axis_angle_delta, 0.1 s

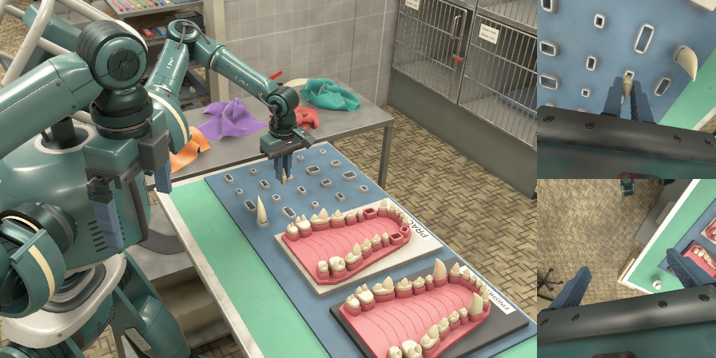R 298 -186 478, 0 0 -100, 0 100 0, 110. L 261 480 101, 0 0 -100, -59 -80 0, 13. Base. Camera 654 -656 910, -29 77 -57, 94 35 -1

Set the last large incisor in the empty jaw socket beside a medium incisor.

right position: 0.1 0.1 0.0
left position: 5.1 -1.0 0.8; rotation: 0.00 0.00 1.00 18.0; gripper: 0.0
base: 0.0 0.0 0.0
